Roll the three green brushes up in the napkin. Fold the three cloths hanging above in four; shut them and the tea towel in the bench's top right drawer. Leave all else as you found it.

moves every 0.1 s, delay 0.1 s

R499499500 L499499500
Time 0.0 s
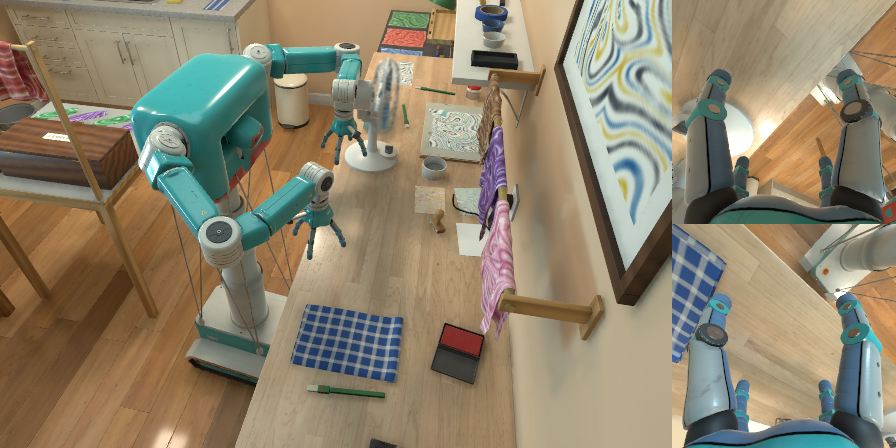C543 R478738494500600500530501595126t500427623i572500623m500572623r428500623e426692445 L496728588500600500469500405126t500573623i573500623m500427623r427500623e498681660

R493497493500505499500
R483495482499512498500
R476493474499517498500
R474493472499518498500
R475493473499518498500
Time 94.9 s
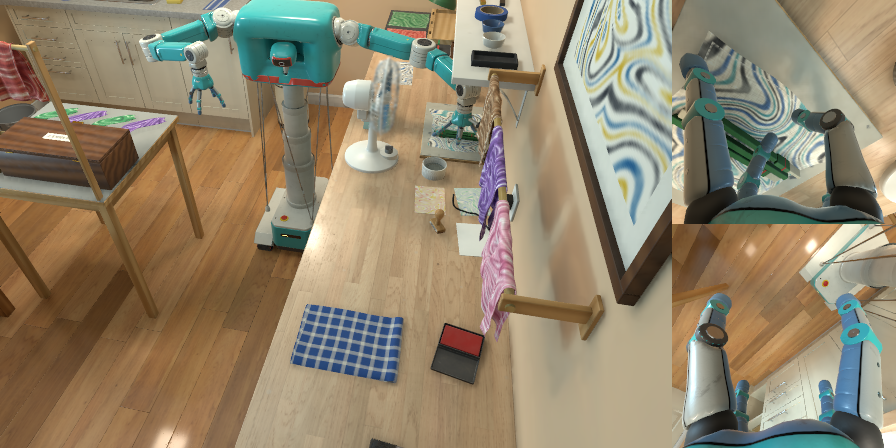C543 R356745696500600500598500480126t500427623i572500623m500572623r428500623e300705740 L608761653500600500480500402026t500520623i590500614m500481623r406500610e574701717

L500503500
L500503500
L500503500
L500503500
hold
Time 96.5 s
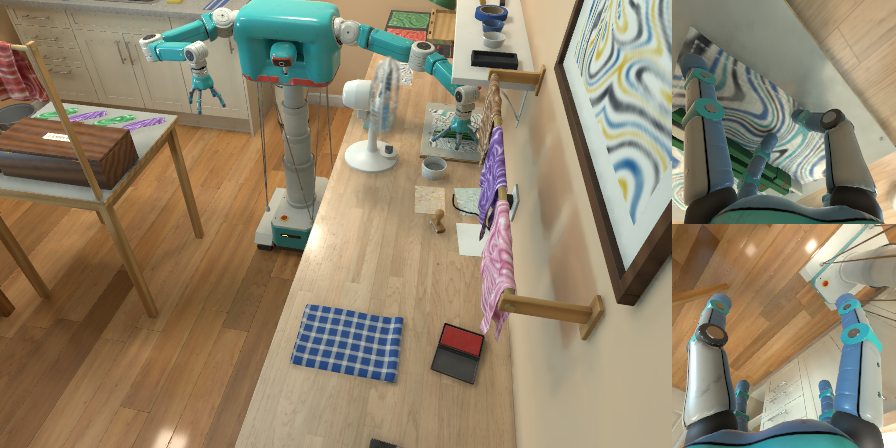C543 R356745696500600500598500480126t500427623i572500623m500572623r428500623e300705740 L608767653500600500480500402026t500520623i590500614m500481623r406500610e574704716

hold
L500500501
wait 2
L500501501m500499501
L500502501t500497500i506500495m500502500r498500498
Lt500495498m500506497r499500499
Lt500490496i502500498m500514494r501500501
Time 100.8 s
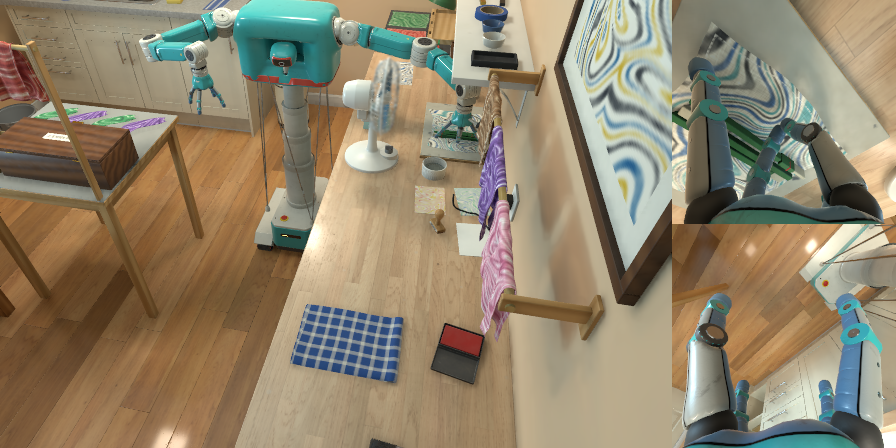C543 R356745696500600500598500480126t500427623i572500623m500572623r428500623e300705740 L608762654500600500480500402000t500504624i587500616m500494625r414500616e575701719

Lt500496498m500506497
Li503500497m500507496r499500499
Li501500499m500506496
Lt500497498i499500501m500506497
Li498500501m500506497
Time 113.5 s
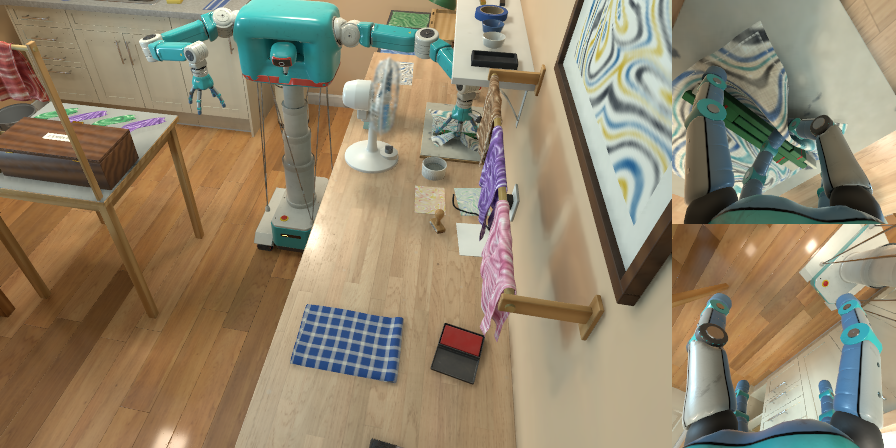C543 R356745696500600500598500480126t500427623i572500623m500572623r428500623e300705740 L610761663500600499480499402000t500507620i577500622m500495619r418500619e579696727

L502495509491500502500e506486521
L501495509491500502500e504483521
L502496508491501502500
L501497507491501502500
L501497508492500502500
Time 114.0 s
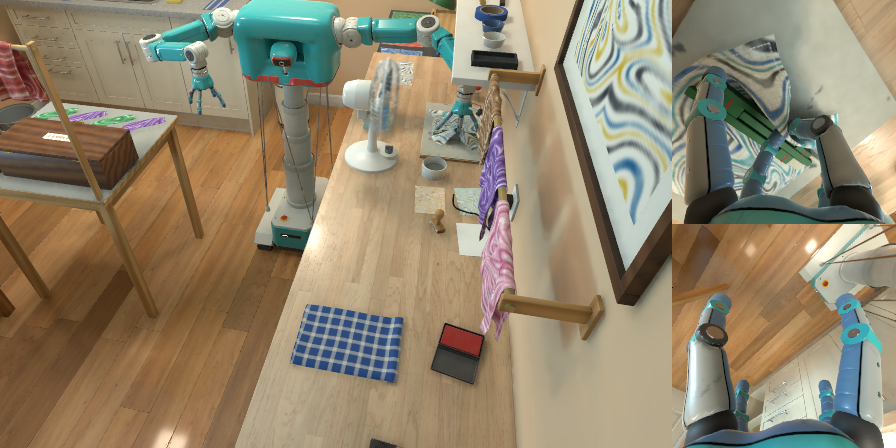C543 R356745697500600500598500480126t500427623i572500623m500572623r428500623e300705740 L611759667497599484480483403000t500507620i577500622m500495619r418500619e581688737

L501498508493500502500e499485512
L501499508492500502500e503498518
L501500509491500502500
L503499511490500502500
L503498511490500502500e507521531
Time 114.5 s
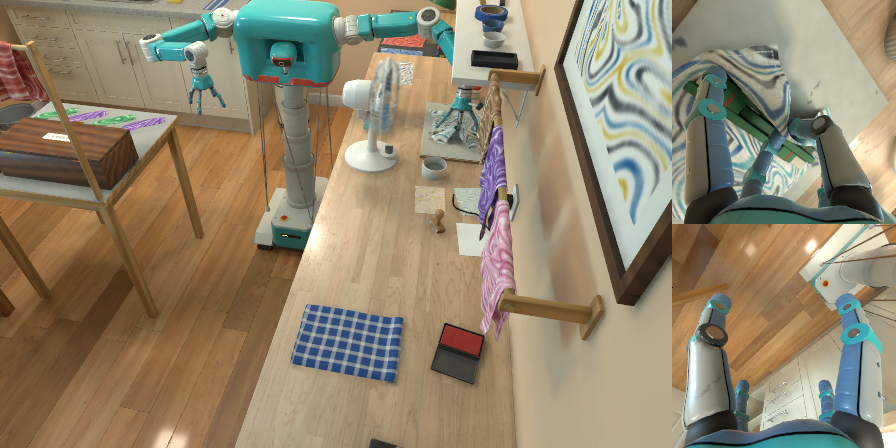C543 R356745696500600500598500480126t500427623i572500623m500572623r428500623e300705740 L611759670494595468481468407000t500507620i577500622m500495619r417500619e582683746

L502499511490500502500t500490494m500514491e505521531
L502500510490500502500e503522528
L502501510491500502500e501525527
L502501510490500503500
L502501509490500502500
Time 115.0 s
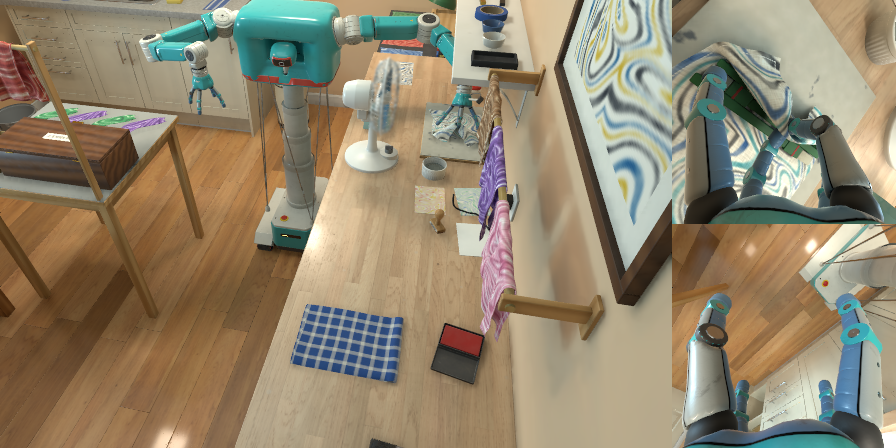C543 R356745697500600500598500480126t500427623i572500623m500572623r428500623e300705740 L612759675490587452483451415000t500507620i577500622m500495619r417500619e584694762

L502502509490500502500
L502503510490500502500
L502503509490500502500m500514491
L502503510490500502500
L502503509490500502500
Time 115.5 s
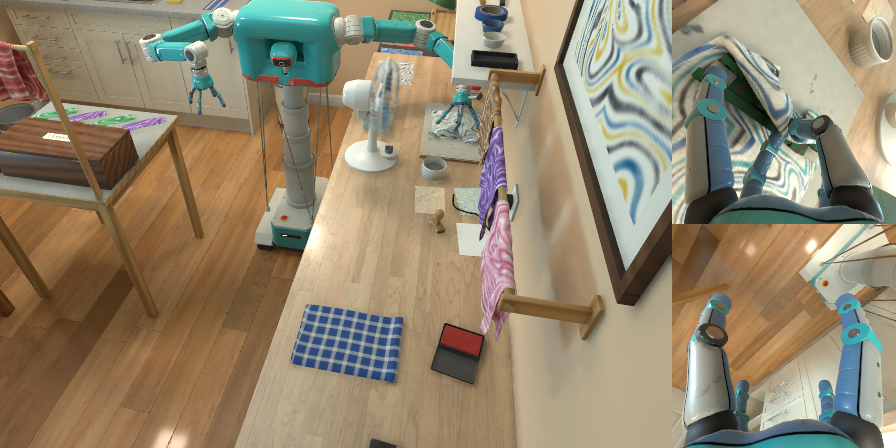C543 R356745697500600500598500480126t500427623i572500623m500572623r428500623e300705740 L613760679488576436485435425000t500507620i577500622m500495619r417500619e583704773

L501502507494500502500
hold
L500499500499500500500
hold
hold
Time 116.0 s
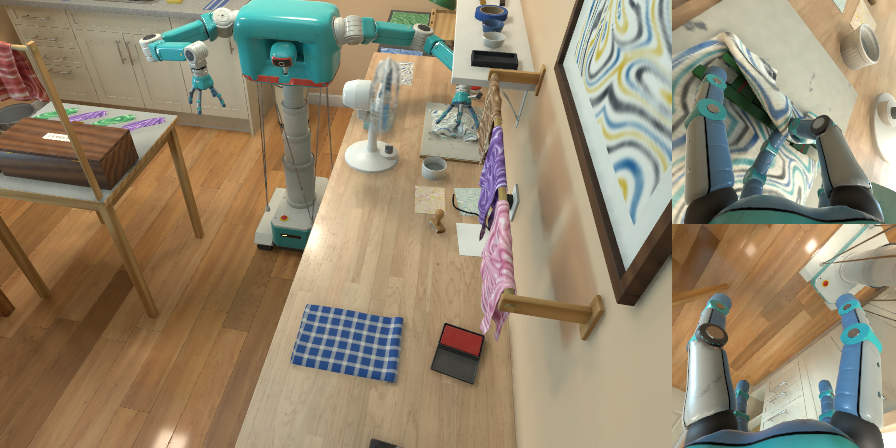C543 R356745696500600500598500480126t500427623i572500623m500572623r428500623e300705740 L614761681486571431486429431000t500507620i577500622m500495619r417500619e581710777

hold
hold
L501500504
L502501507499500500500
L502502509497500501500
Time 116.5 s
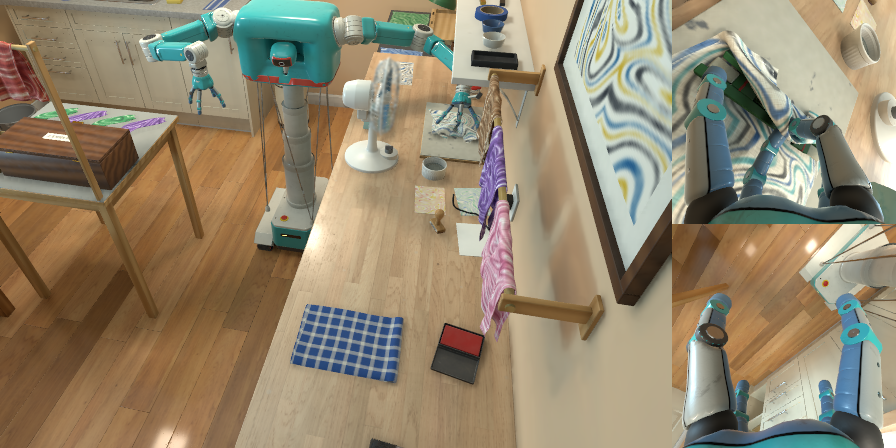C543 R356745696500600500598500480126t500427623i572500623m500572623r428500623e300705740 L614762682486571431486429431000t500507620i577500622m500495619r417500619e581711777

L501502508497500501500
L501503508498500500500
L502503508498500500500
L502504508
L501504506
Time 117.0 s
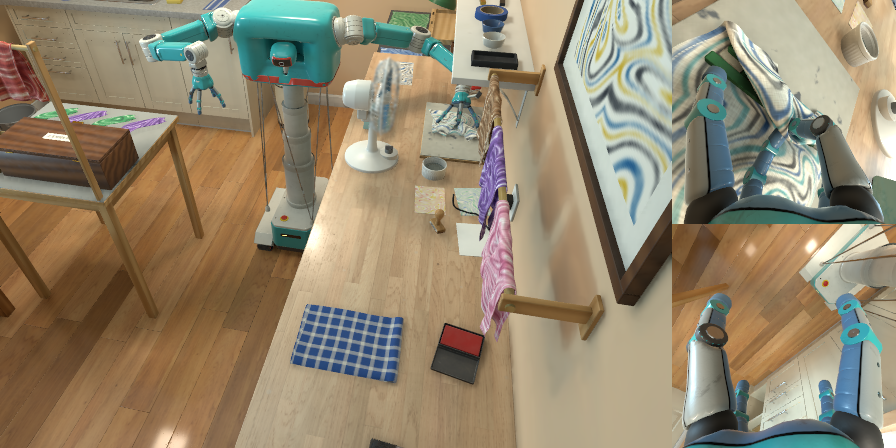C543 R356745697500600500598500480126t500427623i572500623m500572623r428500623e300705740 L615763686486567427487426434000t500507621i577500622m500495619r417500619e579714781

L501504506
L501504506
L501502504
hold
hold
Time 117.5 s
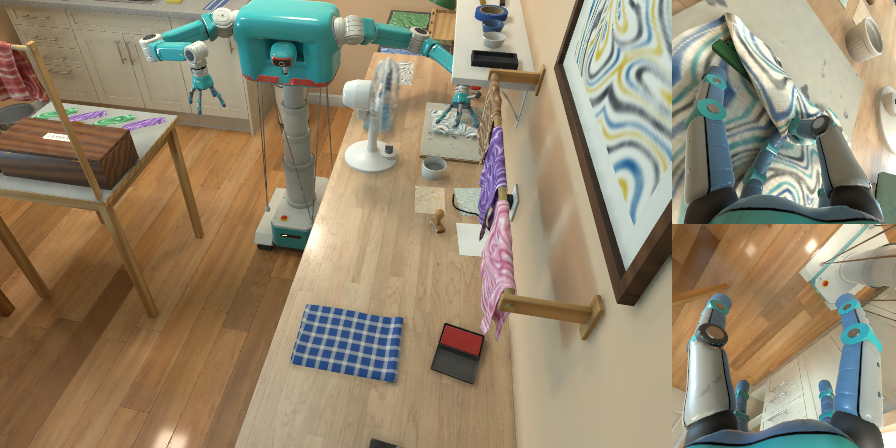C543 R356745697500600500598500480126t500427623i572500623m500572623r428500623e300705740 L615766689486567427487426434000t500507621i577500622m500495619r417500619e578716783

L500499500
hold
hold
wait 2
Li499500500
Lt500492495i503500498m500511493r496500497
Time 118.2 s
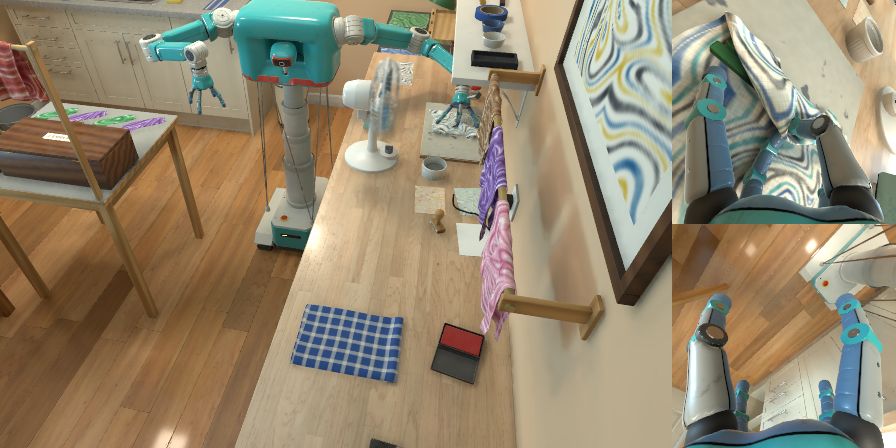C543 R356745697500600500598500480126t500427623i572500623m500572623r428500623e300705740 L615766689486567427487426434000t500507621i576500622m500495619r417500619e578716783

Lt500499499i511500494m500502499r491500494
Lt500505502i515500491m500492503
Lt500507503i514500490m500490504r488500490
Lt500507503i510500493m500490504
Lt500503501i507500494m500491503
Lm500491503r495500496
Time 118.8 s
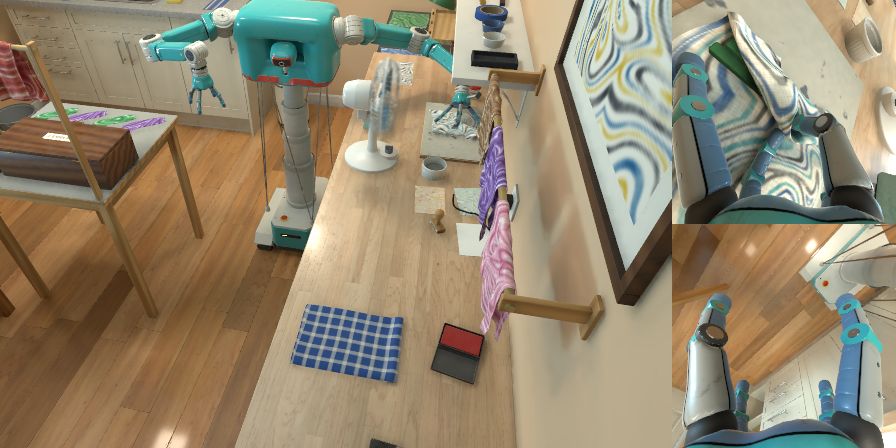C543 R356745697500600500598500480126t500427623i572500623m500572623r428500623e300705740 L615765689486567427487426434010t500514623i592500612m500491621r409500613e578716782

Lm500491503
Lm500490503r498500498
Lr498500498
Lt500502500m500488504r498500498
L501500504m500487504
L502498508t500502500m500486504
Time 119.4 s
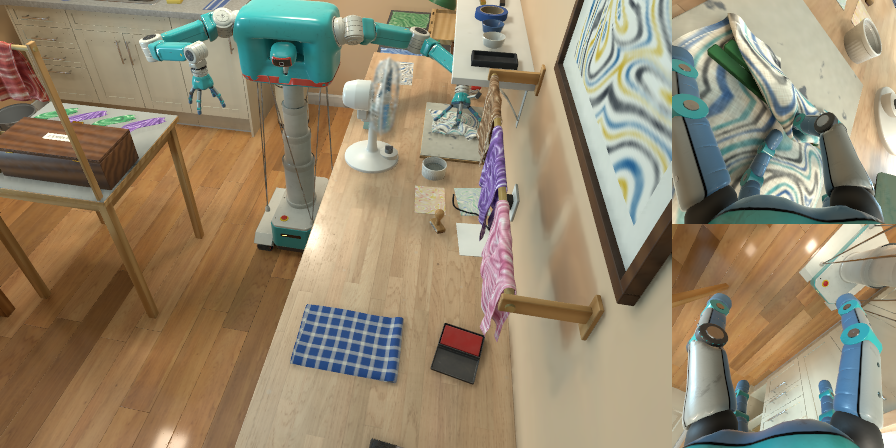C543 R356745697500600500598500480126t500427623i572500623m500572623r428500623e300705740 L615765688486567427487426434013t500515623i596500608m500488622r406500611e578716782

L502496510m500486503r497500497
L502495510
L502493510
L502492509t500502500m500493501
L501490507504500499500t500510500m500491499
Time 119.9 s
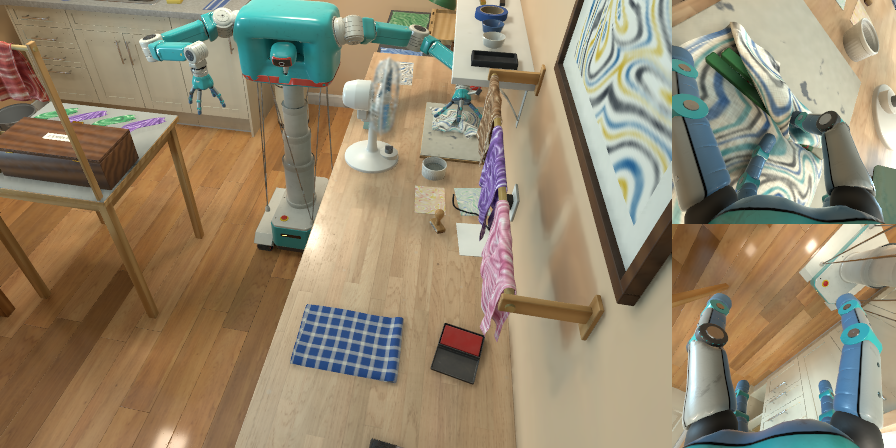C543 R356745697500600500598500480126t500427623i572500623m500572623r428500623e300705740 L616763693486567427487426434027t500517623i596500608m500476625r406500610e577714786

L500489505509500498500m500498498e504487498
L500488503513501498500m500501498e505488493
L500487502514500498500e506486491
L500486501514500497500e505484492
L500485500514500497500t500502500m500499500e506485488
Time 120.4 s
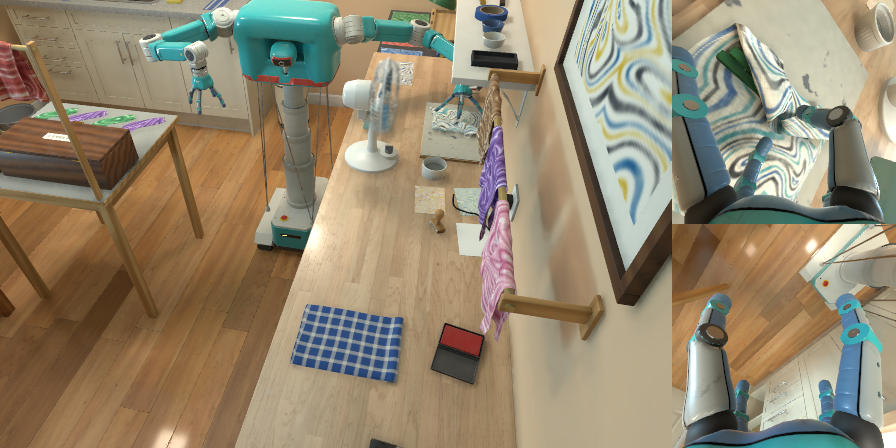C543 R356745697500600500598500480126t500427623i572500623m500572623r428500623e300705740 L616758696488579440485438423041t500526623i596500608m500472623r406500610e579708785

L499487497514500497500t500510500m500491500e507487483
L499487493514500497500e506488481
L498486490514500497500e506489477
L498486489514500497500e506490473
L497487487514500497500e505492470
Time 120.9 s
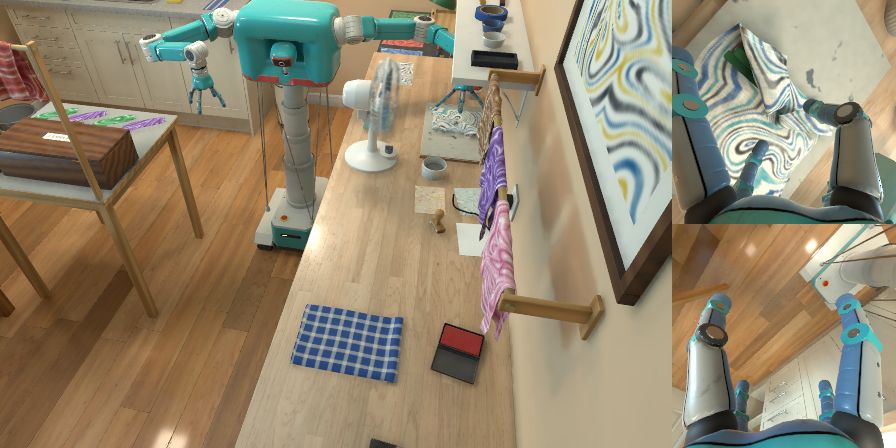C543 R356744697500600500598500480126t500427623i572500623m500572623r428500623e300705740 L616751694492592462482461410058t500536623i596500608m500465623r406500610e583701775

L497488486515500497500e504490467
L497487486515500497500e503485465
L497487487514500497500
L498490491510500498500
hold
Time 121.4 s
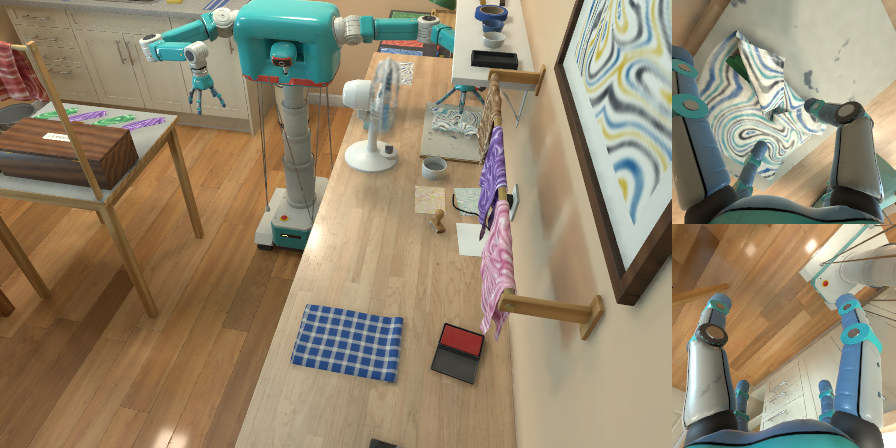C543 R356745696500600500598500480126t500427623i572500623m500572623r428500623e300705740 L615745687498599488481488403060t500536623i596500608m500464623r406500610e584693758

hold
L500499501
hold
hold
hold
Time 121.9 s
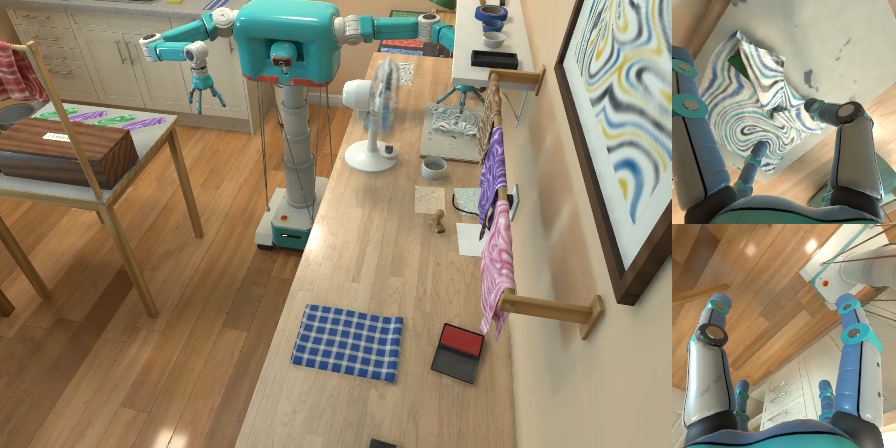C543 R356745697500600500598500480126t500427623i572500623m500572623r428500623e300705740 L614744686498600492481492402060t500536623i596500608m500464623r406500610e584691755

L500499500
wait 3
Lt500501500m500499500r499500498
Lt500507502i496500504m500493502r503500502
Lt500517503i488500509m500480503r510500507
Lt500527502i480500513m500471501r516500510
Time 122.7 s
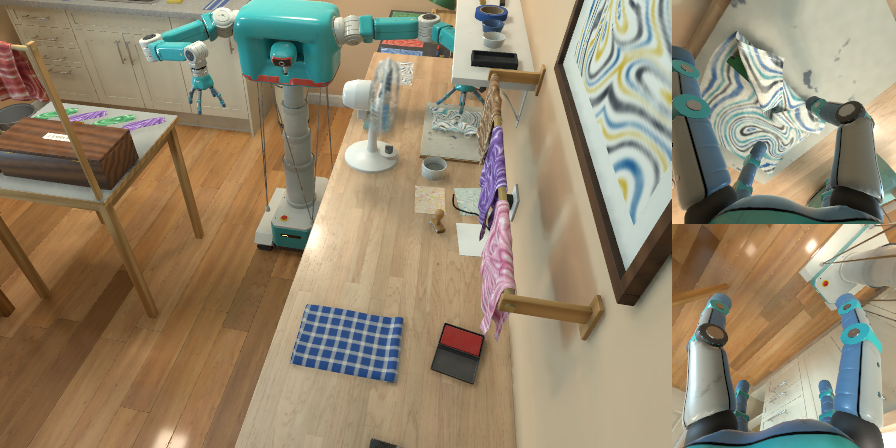C543 R356745697500600500598500480126t500427623i572500623m500572623r428500623e300705740 L614744686498600492480492402068t500541624i595500610m500459625r409500613e584691755

Lt500528498i480500512m500472498r515500508
Lt500520497i487500507r509500504
Lt500510497r503500500
Lr499500498
Lt500500499r497500497
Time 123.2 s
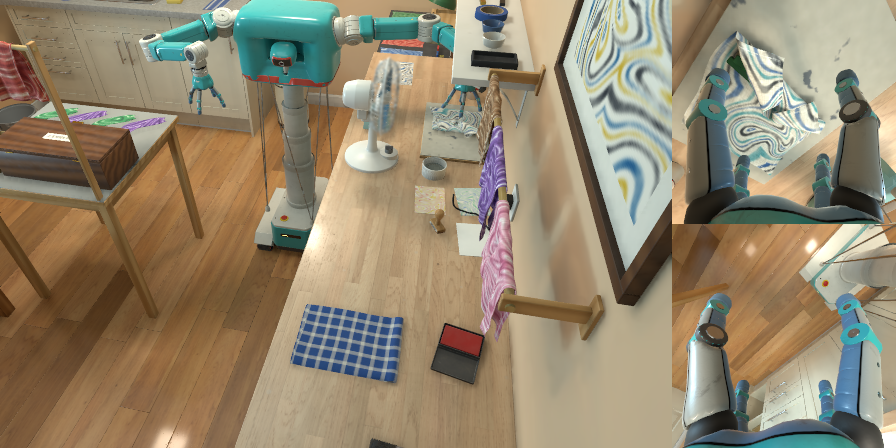C543 R356745697500600500598500480126t500427623i572500623m500572623r428500623e300705740 L614744686498600492480492402126t500573623i574500623m500428624r431500626e584691755

L500500501500502499500t500494500i493500500m500505499r502500497
L500502500500508499500t500487500i487500500m500511499r509500497
L500505500501513499500t500488500m500511499r508500498
L500506499502515499500t500490500i490500500m500511500r509500499
L499506499502515499500t500494500i489500500m500512500r511500500
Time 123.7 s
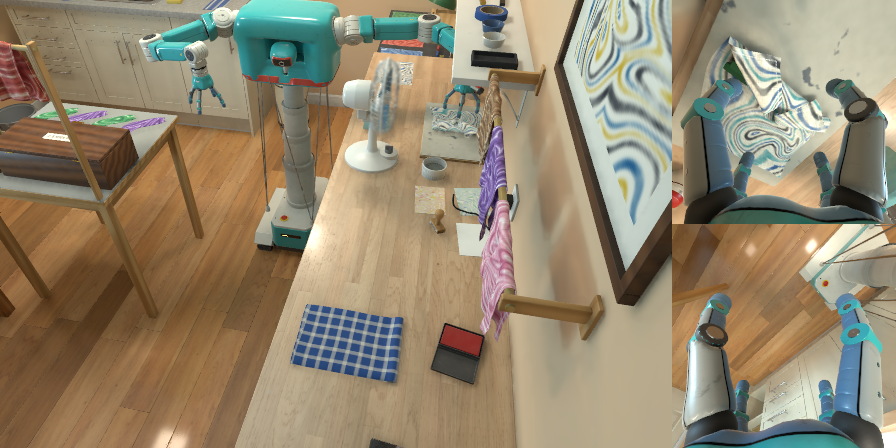C543 R356745697500600500598500480126t500427623i572500623m500572623r428500623e300705740 L614746686498600493468493406107t500560623i561500623m500440623r439500623e584692755

L499506499501515499500t500495500i489500500m500510500r511500500
L500506499501515499500t500495500i496500500m500505500r504500500
L500506499501515499500t500494500i496500500m500503500r504500500
L500506499501514499500t500503500i496500500m500505500r504500500
L500506500501514499500t500504500i500500499m500501500r501500500
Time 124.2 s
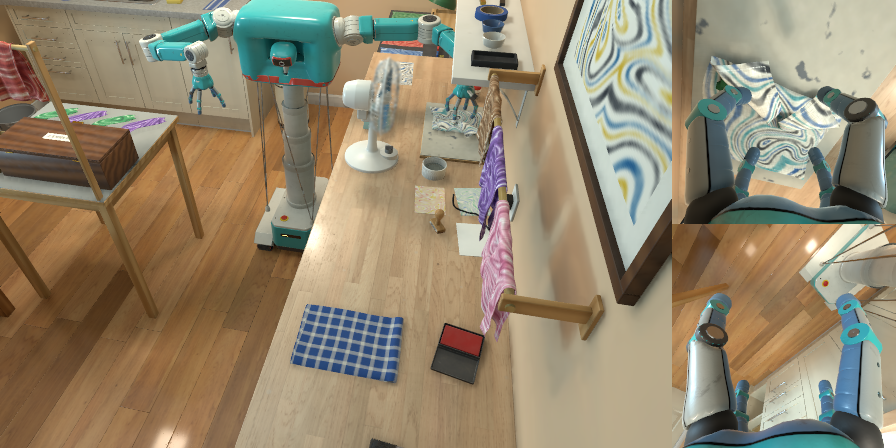C543 R356745697500600500598500480126t500427623i572500623m500572623r428500623e300705740 L614750685499600496443496418088t500552623i550500623m500450623r450500623e584692752

L500506499501515499500t500497500i499500500r501500500
L499506499501515499500t500492500i492500500m500508500r509500500
L499506499502515499500t500497500i499500500m500499500r501500500
L500506499502515499500t500498500m500499500r499500500
L500507499501513499500
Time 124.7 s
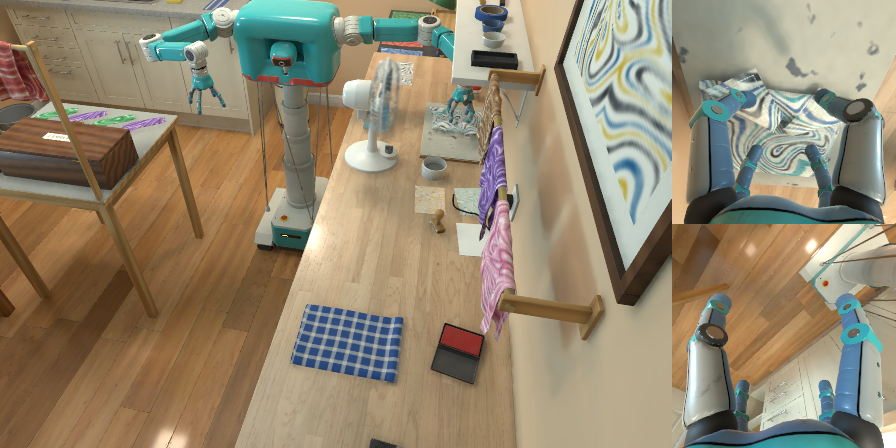C543 R356745697500600500598500480126t500427623i572500623m500572623r428500623e300705740 L614753684500600500422500437082t500550624i546500623m500454623r455500623e584692750

L500509500m500498500
L500510501500502500500
L500510501
L500509500
L500505501
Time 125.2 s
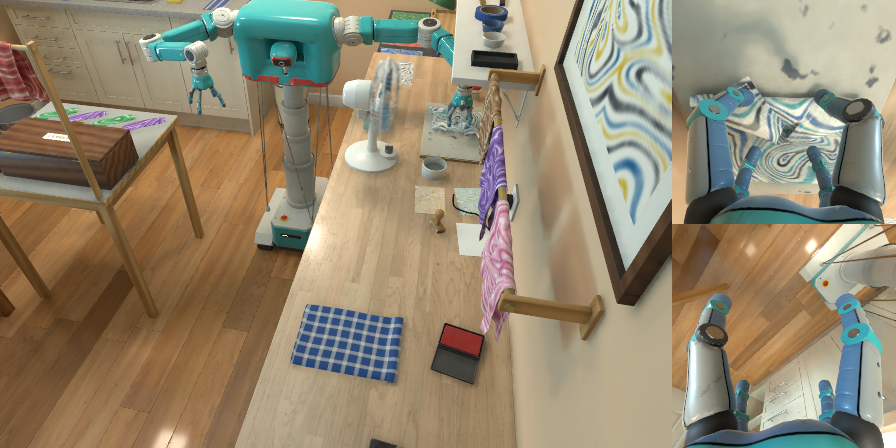C543 R356745697500600500598500480126t500427623i572500623m500572623r428500623e300705740 L614759684500600500417500445084t500549624i548500623m500451623r452500623e584694749

hold
hold
hold
L500503500
L500507501
L501509501
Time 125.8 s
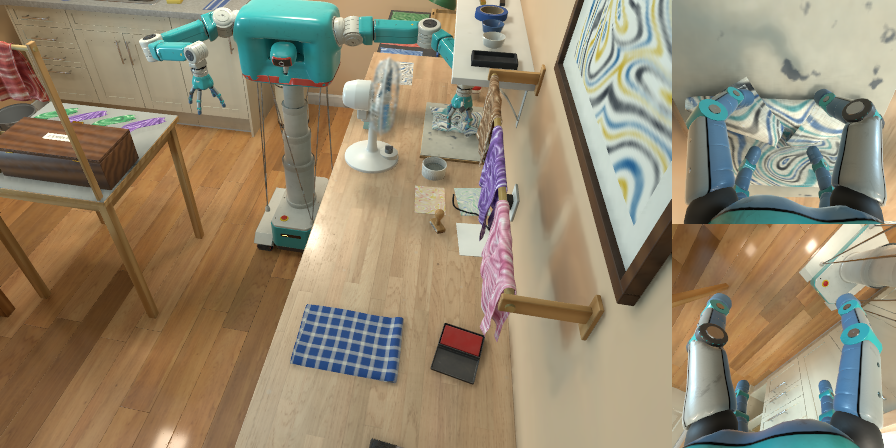C543 R356745697500600500598500480126t500427623i572500623m500572623r428500623e300705740 L614761684500600500417500445084t500549624i548500623m500451623r452500623e584695749

L501509501
L500509501
L500509501
L500505501
hold
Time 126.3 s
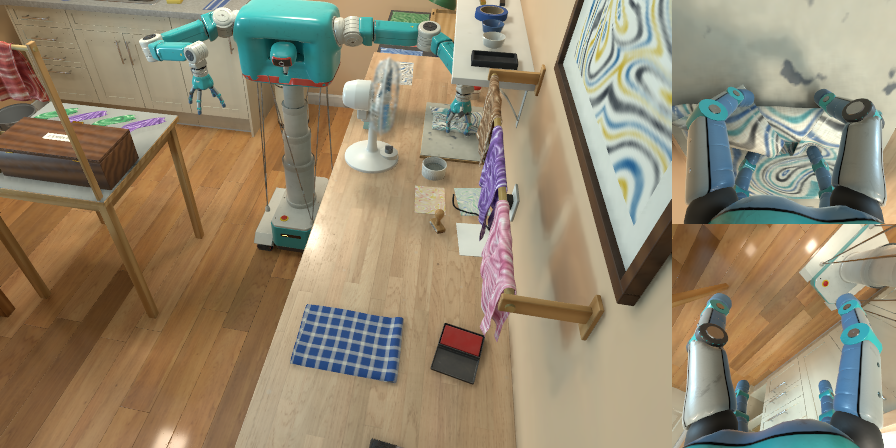C543 R356745697500600500598500480126t500427623i572500623m500572623r428500623e300705740 L614766684500600500417500445084t500549624i548500623m500451623r452500623e584697748

L500499500
hold
hold
hold
hold
hold
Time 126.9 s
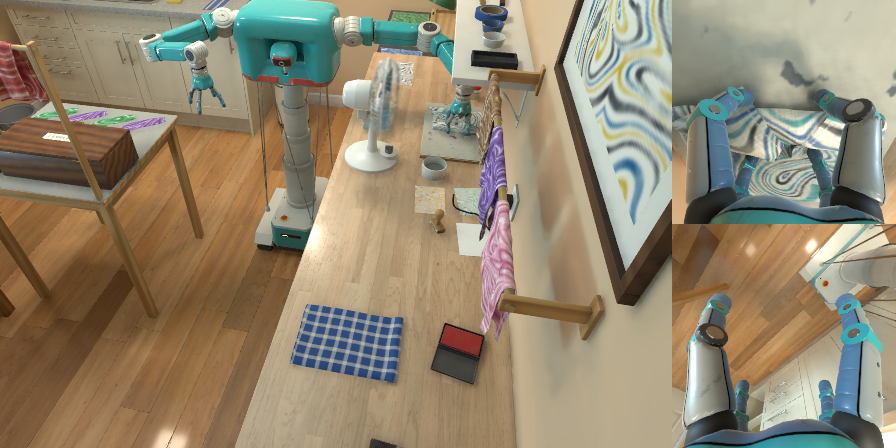C543 R356745697500600500598500480126t500427623i572500623m500572623r428500623e300705740 L614767684500600500417500445084t500549624i548500623m500451623r452500623e584698748

L501499501
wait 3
Lt500495500i495500500m500505500r505500500
hold
Li495500500
Lt500495500i495500500m500505500r505500500
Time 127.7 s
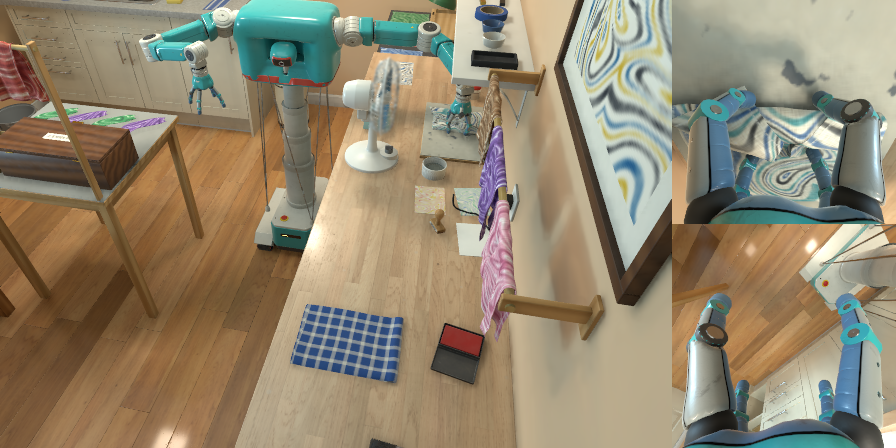C543 R356745697500600500598500480126t500427623i572500623m500572623r428500623e300705740 L614767684500600500417500445077t500545624i545500623m500454623r454500623e584698748

Lt500495500i495500500m500505500r505500500
Lt500495500i495500500m500505500r505500500
Lt500494500i495500500m500505500r505500500
Lt500495500i495500500m500505500r505500500
Lt500494500i495500500m500505500r505500500
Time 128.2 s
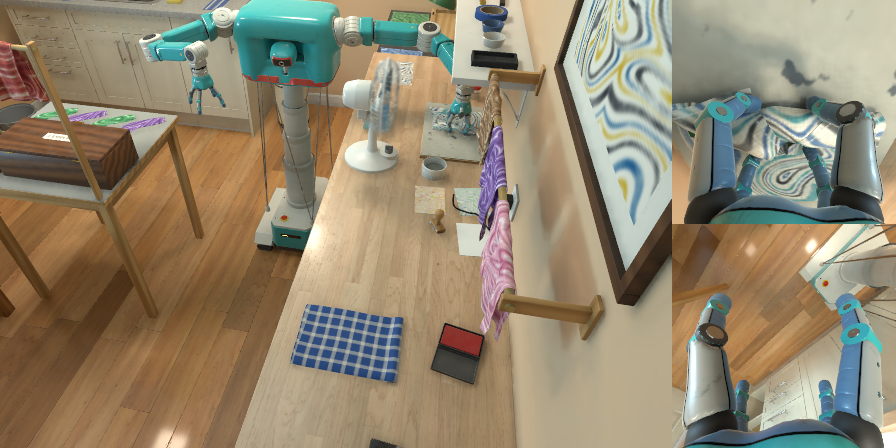C543 R356745697500600500598500480126t500427623i572500623m500572623r428500623e300705740 L614767684500600500417500445064t500538624i539500623m500461623r460500623e584698748

Lt500494500i495500500m500505500r506500500
Lt500494500i495500500m500506500r506500500
Lt500494500i495500500m500506500r506500500
Lt500494500i495500500m500506500r506500500
L500499501t500493499i495500500m500506500r507500499
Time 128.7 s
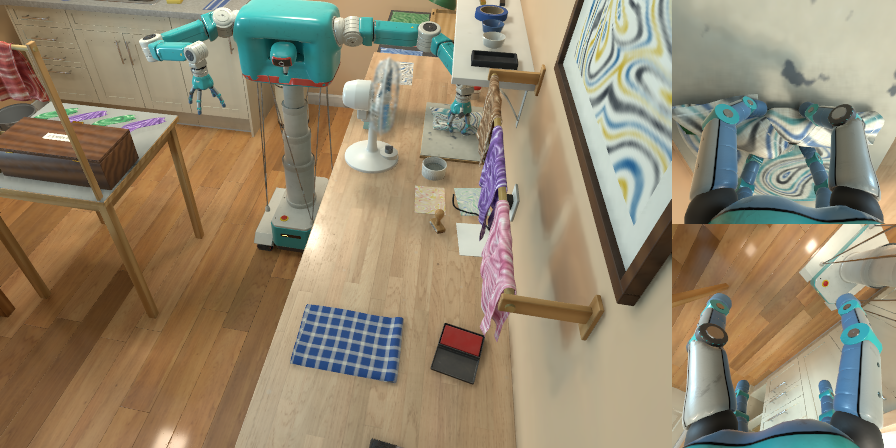C543 R356745697500600500598500480126t500427623i572500623m500572623r428500623e300705740 L614767684500600500417500445048t500530624i532500623m500468623r466500624e584698748

Lt500493500i495500500m500506500r506500500
Lt500493499i495500500m500506499r506500499
Lt500499499i494500499m500507499r503500499
Li494500500m500502499r501500499
Lt500496499i497500499m500503499r503500499
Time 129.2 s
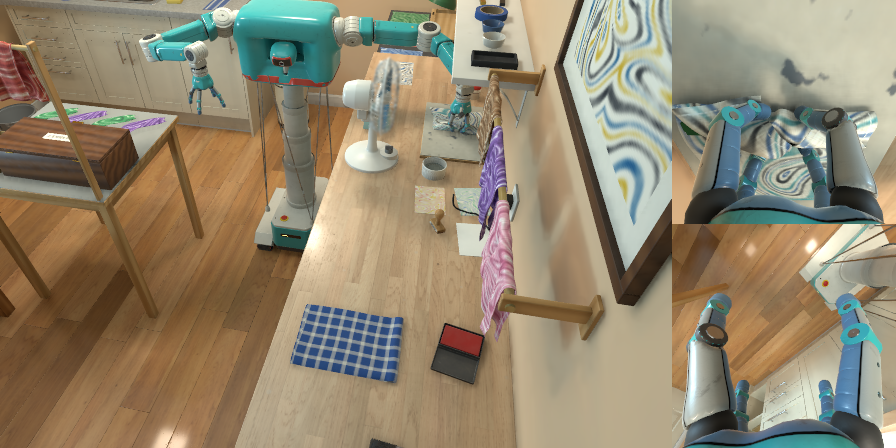C543 R356745697500600500598500480126t500427623i572500623m500572623r428500623e300705740 L614766685500600500417500445038t500524624i527500624m500473624r471500624e584698748

Lt500490497i490500496m500511496r511500497
Lt500486495i483500493m500518493r518500494
Lt500486494i482500493m500520492r519500493
Lt500489495i487500495m500516494r515500494
Lt500491496
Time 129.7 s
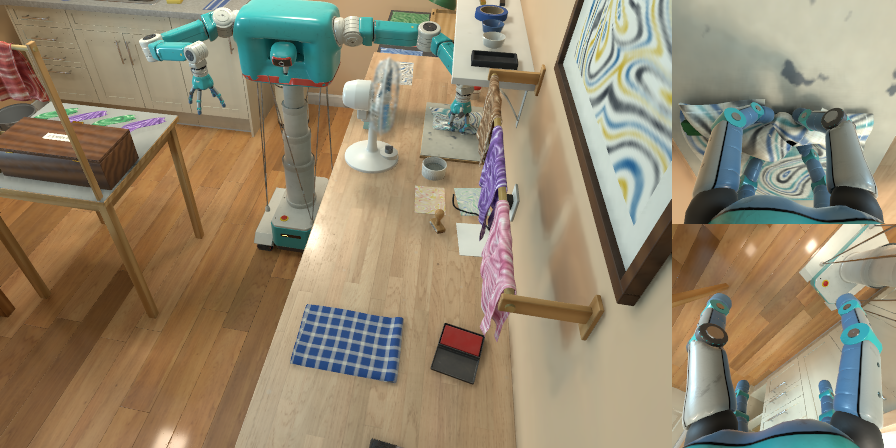C543 R356745697500600500598500480126t500427623i572500623m500572623r428500623e300705740 L614766684500600500417500445031t500520622i523500622m500475623r474500623e584698748

Lt500490496i486500494m500516493r515500494
Lt500489496i485500494m500517493r516500494
Lt500488495i483500493m500518492r517500493
Lt500487494i482500492m500520491r519500492
hold
